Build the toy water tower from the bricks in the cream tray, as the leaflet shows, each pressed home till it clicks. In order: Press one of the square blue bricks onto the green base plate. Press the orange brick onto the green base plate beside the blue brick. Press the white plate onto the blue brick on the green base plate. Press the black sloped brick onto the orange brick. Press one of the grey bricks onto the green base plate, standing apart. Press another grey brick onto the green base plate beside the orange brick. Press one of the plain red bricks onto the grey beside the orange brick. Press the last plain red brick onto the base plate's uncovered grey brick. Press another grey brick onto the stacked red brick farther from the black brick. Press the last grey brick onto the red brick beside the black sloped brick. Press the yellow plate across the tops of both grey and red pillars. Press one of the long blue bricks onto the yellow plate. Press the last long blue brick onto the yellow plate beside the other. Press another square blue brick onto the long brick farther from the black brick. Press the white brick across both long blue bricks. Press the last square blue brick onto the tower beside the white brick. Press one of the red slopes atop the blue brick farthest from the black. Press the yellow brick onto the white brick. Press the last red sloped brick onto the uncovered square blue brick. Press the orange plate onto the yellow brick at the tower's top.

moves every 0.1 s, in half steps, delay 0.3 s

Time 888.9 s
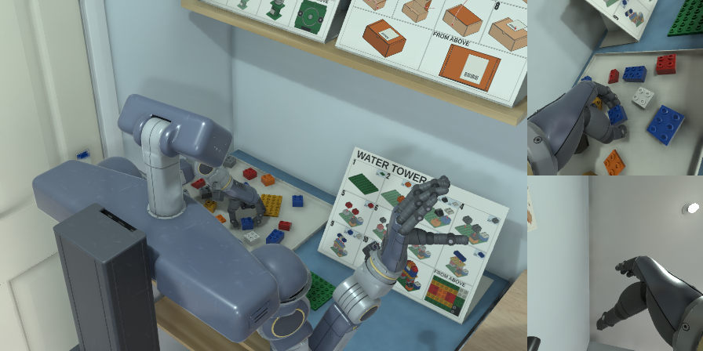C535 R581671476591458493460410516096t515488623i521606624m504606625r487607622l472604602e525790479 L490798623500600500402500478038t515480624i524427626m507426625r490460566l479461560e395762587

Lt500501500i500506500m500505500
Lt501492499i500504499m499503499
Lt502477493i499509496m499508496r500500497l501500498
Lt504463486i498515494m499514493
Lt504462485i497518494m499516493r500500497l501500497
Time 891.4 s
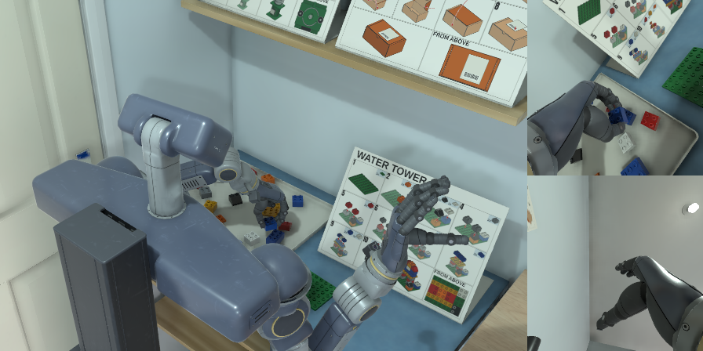C535 R581672476591459493460410516096t515488623i521606624m504606625r487607622l472604602e525790479 L509782602500600500410500455025t515474624i524435625m507433625r490457556l478458551e409757597

L567508423500480498500e604500493
L564512424500482498500e604498483
L564518424500482500500e600500476
L562520428500482500500e598500467
L553522438500482500500e582502463
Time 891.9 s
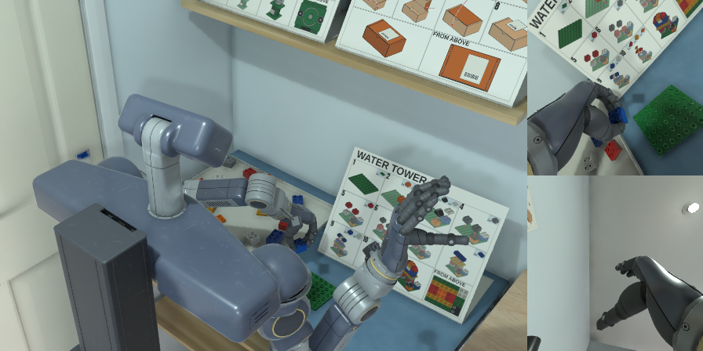C535 R581672476591459493460410516096t515488623i521606624m504606625r487607622l472604602e525790479 L528783581500600500420500440025t515474624i524435625m507433625r490457556l478458551e436757599

L545524449500482498500t505463485e566502462
L532524460500484498500
L521524472500486500500
L512522484
L504518493500496498500
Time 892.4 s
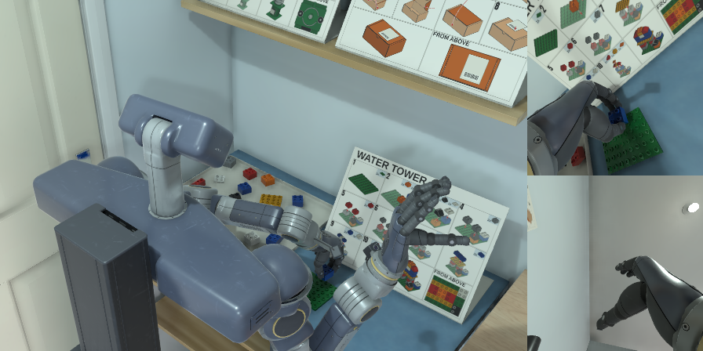C535 R581672476591459493460410516096t515488623i521606624m504606625r487607622l472604602e525790479 L543790564500600500432500427025t515474624i524435625m507433625r490457556l478458551e461757590

L500512498
L498506500
hold
hold
L498500500
